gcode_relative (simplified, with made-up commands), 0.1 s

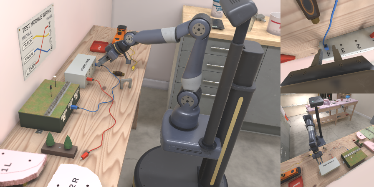R 546 -62 58, 71 0 -70, 0 100 0, 33. Base. Camera 225 1281 771, 6 -84 -54, -99 -13 10

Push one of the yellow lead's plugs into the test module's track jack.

G91 G1 X-6.0 Y-0.6 Z5.9 A0.2 B0.1 C0.7 S33.1
